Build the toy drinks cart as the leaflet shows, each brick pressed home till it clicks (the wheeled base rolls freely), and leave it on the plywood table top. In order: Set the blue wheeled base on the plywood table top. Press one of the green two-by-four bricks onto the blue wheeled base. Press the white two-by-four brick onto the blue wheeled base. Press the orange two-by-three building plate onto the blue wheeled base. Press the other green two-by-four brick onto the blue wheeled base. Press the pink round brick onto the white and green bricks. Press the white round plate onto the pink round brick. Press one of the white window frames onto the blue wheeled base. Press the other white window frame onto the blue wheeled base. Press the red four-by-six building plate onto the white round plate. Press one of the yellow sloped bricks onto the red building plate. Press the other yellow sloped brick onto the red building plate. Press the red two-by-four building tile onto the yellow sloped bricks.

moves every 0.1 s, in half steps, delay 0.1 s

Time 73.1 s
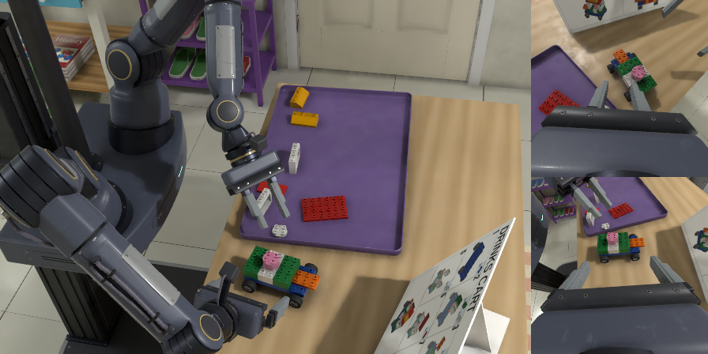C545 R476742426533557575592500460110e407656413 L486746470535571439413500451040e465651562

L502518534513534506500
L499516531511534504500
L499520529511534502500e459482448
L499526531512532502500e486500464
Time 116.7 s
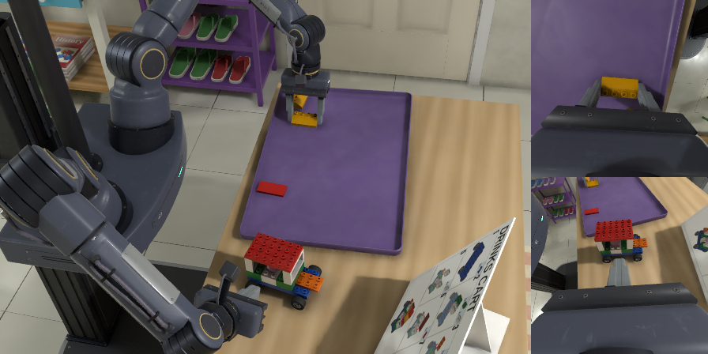C545 R476742427533557575592500460000e407657413 L504769572496599483403500526063e455679631

L498496500500500500490
L498480498500500500490
L497460492500498500500
L493442471500492500500
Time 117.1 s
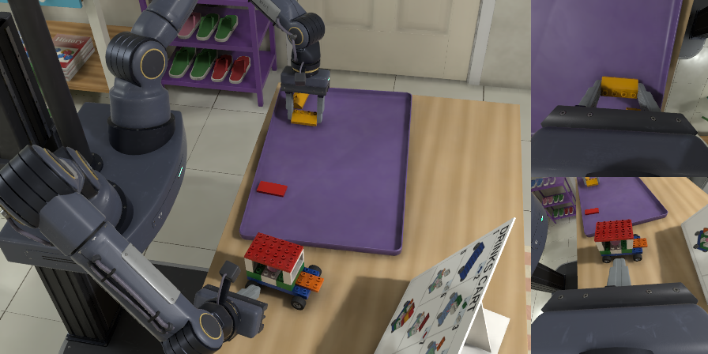C545 R477742427533557575592500460000e407657413 L504766571496599483403500526063e454678631

L491438445500484500500
L489444421500474500500
L487454409498468500500
L488462401498464500500e531476452
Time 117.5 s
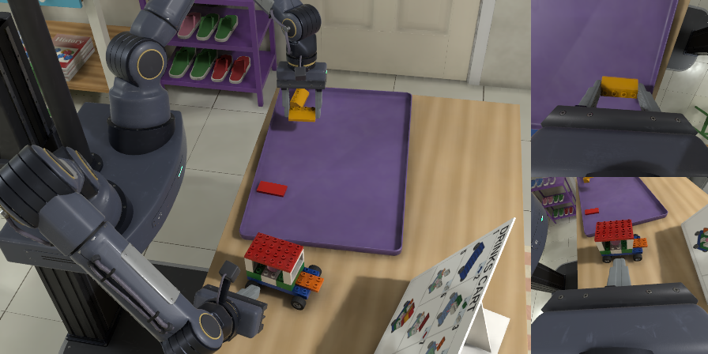C545 R476742426533557575592500460000e407657413 L502754558498599483401500511063e455669625

L485468399498464500500
L485472399500464500500
L485476399500464500500
L487478397500464498500
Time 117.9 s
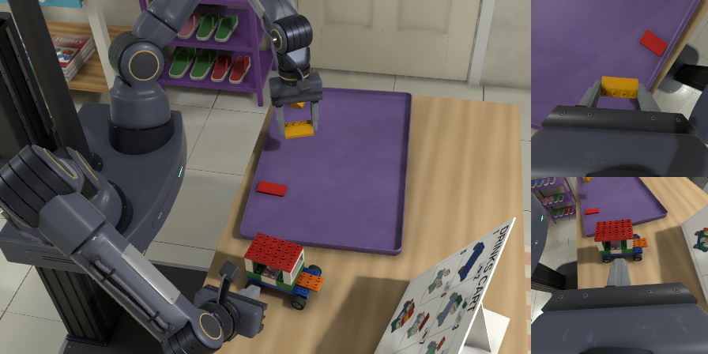C545 R476742426533557575592500460000e407656413 L499747536503599483401500484063e461664613

L487480399498464498500
L485480399498462500500
L486482401500462500500
L485484399500464500500
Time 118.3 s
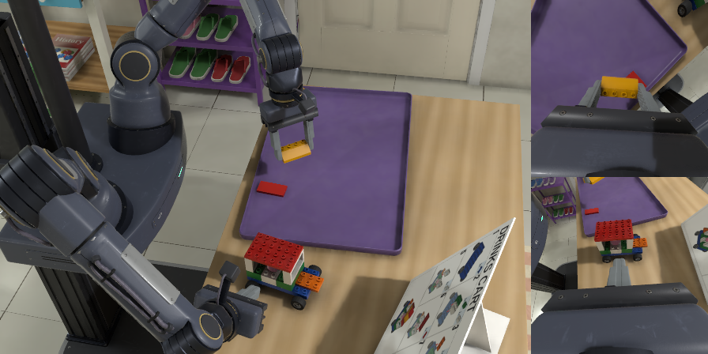C545 R476742426533557575592500460000e407656413 L496743513507599484409500458063e469660596

L485486399498464500500
L485488399498464500500
L485490399500464498500
L485490397500464498500
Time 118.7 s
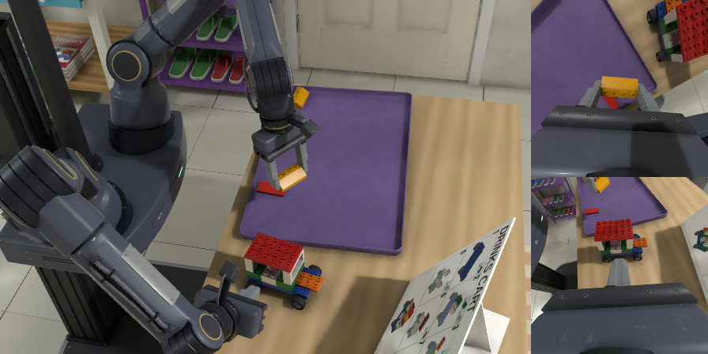C545 R476742426533557575592500460000e407656413 L493741491511599487424500435063e474660576

L485490399500464500500e506518400
L485494399498464500500
L486498403498466498500
L484500405500472498500
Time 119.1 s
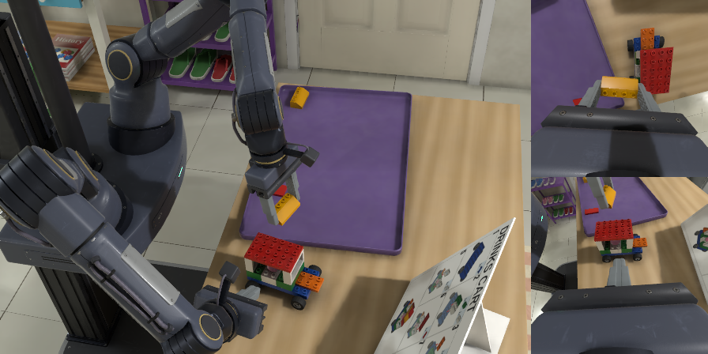C545 R476743426533557575592500460000e407656413 L490740468514599491445500417063e474663553

L485504411500478500500
L490512437498486500500
L494518464498492498500
L498512486
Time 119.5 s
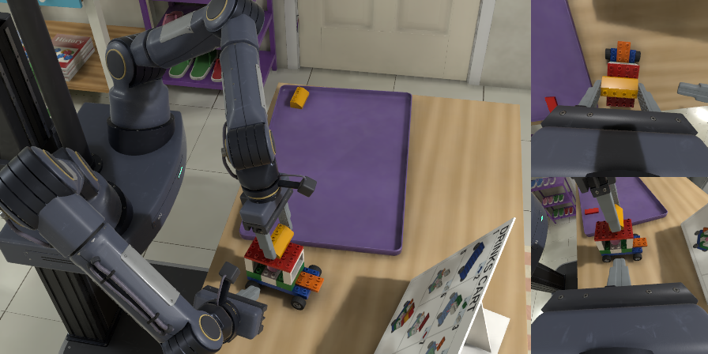C545 R476743426533557575592500460000e407656413 L488742451515599493457500410063e471669534

hold
hold
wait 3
L499498504
hold
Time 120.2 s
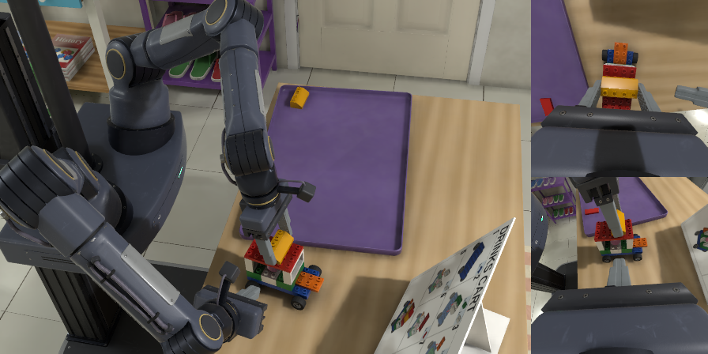C545 R476742426533557575592500460000e407656413 L488743450516598493458500409063e470670532

hold
hold
L502502502500500498500
L504506501
L502508502500500498500
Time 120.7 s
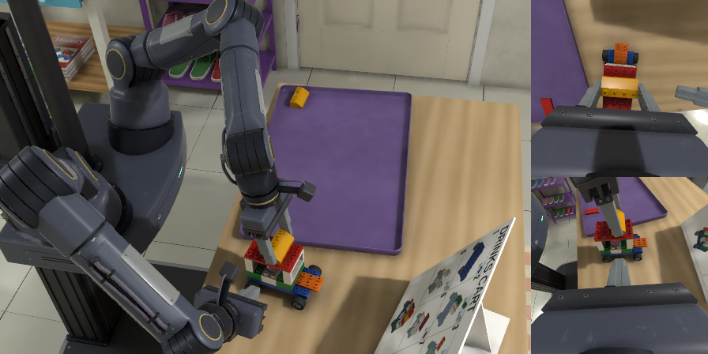C545 R476742426533557575592500460000e407656413 L488743450516598492458500409063e470670532

L501508504
L499508504
L498510502
hold
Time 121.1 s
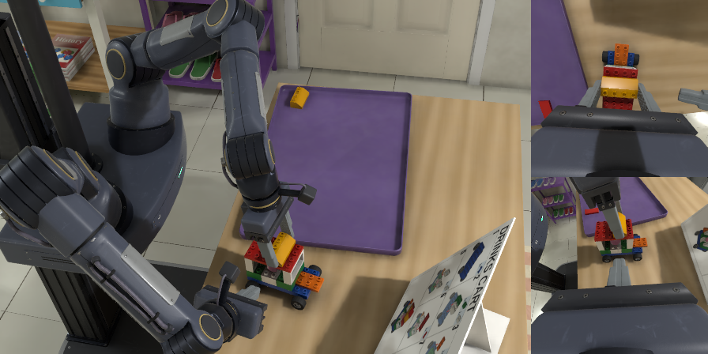C545 R476742426533557575592500460000e407656413 L489745450517598492458500409063e471670531

hold
hold
hold
L499516504502500502500
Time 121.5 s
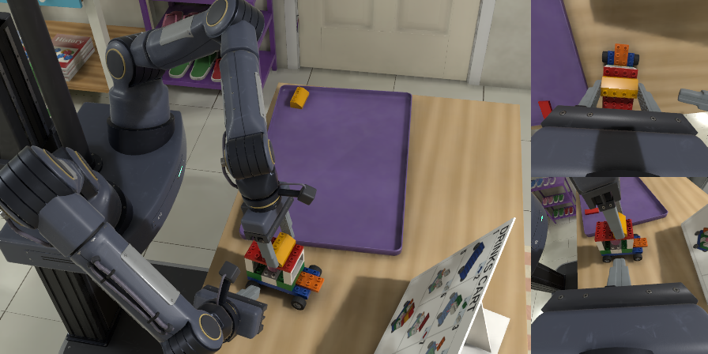C545 R476742426533557575592500460000e407656413 L489745450517598492458500409063e471670531

L499524504503500504500
L497530505505500503500
L497530505505500503500
L497530505
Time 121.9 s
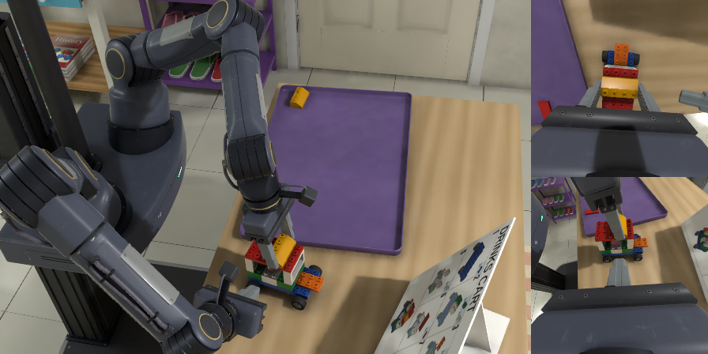C545 R476742426533557575592500460000e407656413 L489746450516598493458500409063e471671531

L497528505
L497520505502500500500
L497510505
L497502505500500498500
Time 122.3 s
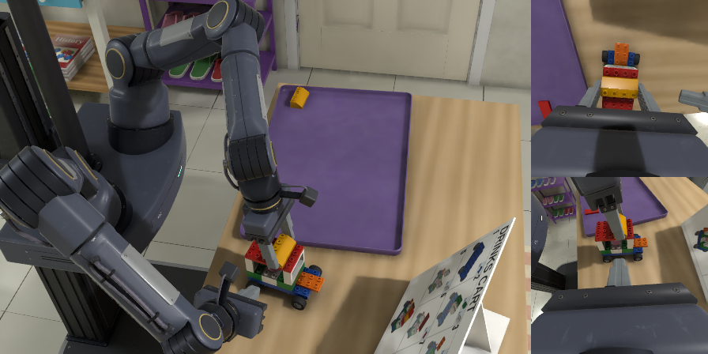C545 R476743426533557575592500460000e407657412 L489746450516598493458500409063e471672531

L497494505
L498492502
L498490502500500498500
hold
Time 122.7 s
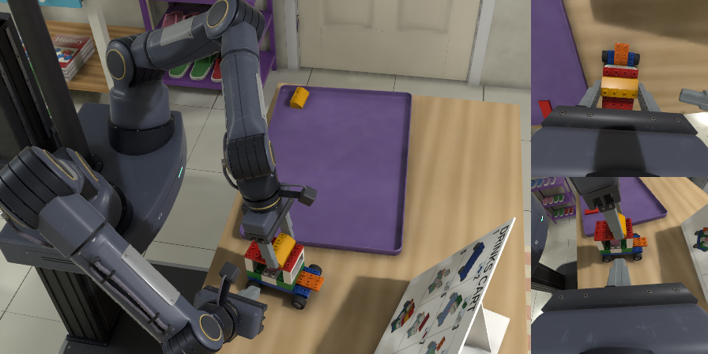C545 R476742426533557575592500460000e407656413 L488745450517598493458501409063e471671531

hold
L498496502
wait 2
L498500502
L498504502
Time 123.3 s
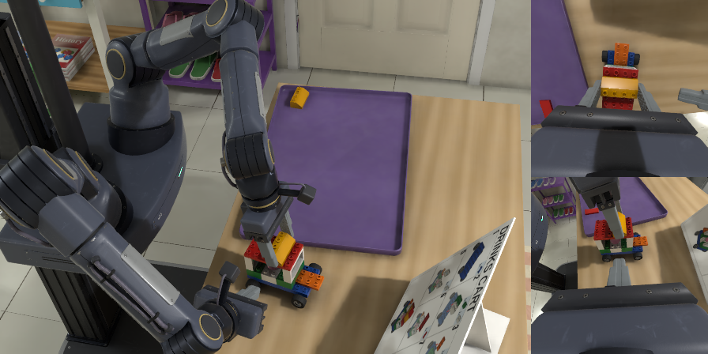C545 R476742426533557575592500460000e407656413 L488745450517598493458501409063e470670531

L498506502
L498504502500500500513
hold
hold
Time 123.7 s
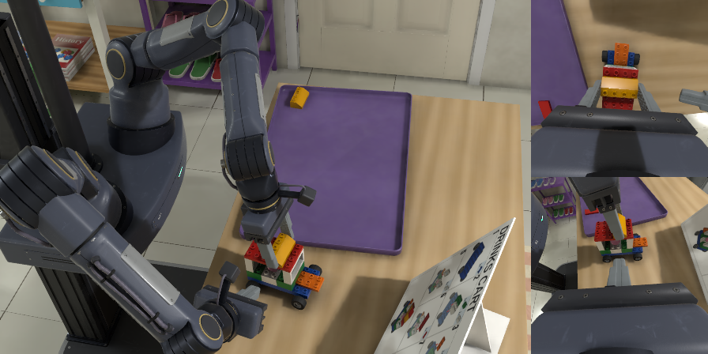C545 R476742426533557575592500460000e407656413 L488746450517598493458501409063e471671531

hold
hold
hold
L499494504
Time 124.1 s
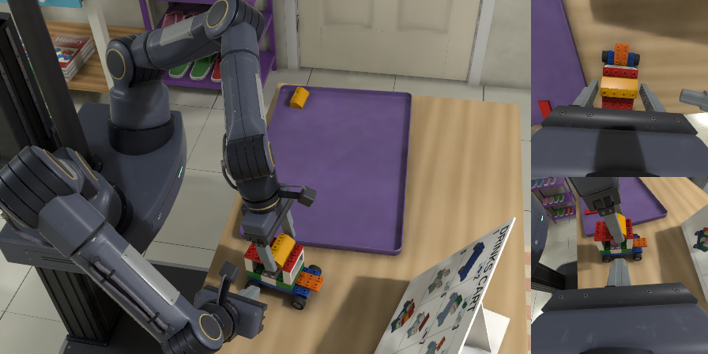C545 R476742426533557575592500460000e407656413 L488746450517598493458501409076e471671531

L499476504
L499458506500500500474
L501446530498496498500
L504448560497490496500
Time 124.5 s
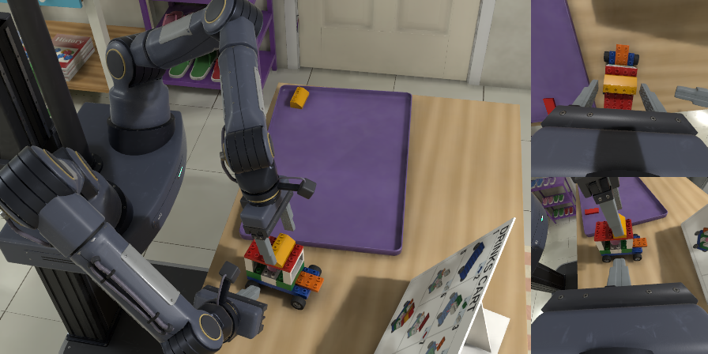C545 R476742426533557575592500460000e407656413 L489740451517598493458501409075e470669532

L508466588499480496500
L509486604499472494500
L510496608497466492500
L510500608498464490500
